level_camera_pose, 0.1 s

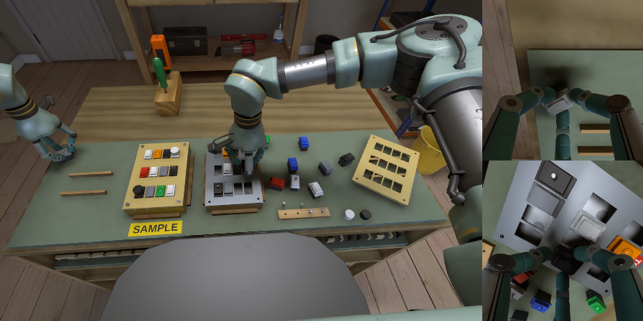R 16 496 369, 0 100 -6, -8 6 99, 34, tips 0 -25 146, 21 12 146, -22 13 146. L -530 528 443, 0 100 1, 83 -1 56, 23, tips 0 19 146, 16 -9 146, -18 -10 147. Base. Head -4 52. Camera 581, 0 79 61, 100 0 0
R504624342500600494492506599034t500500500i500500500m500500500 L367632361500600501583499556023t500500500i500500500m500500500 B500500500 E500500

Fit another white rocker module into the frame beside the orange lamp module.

L367632361500600501583499556006t500495498i493503497m506503497
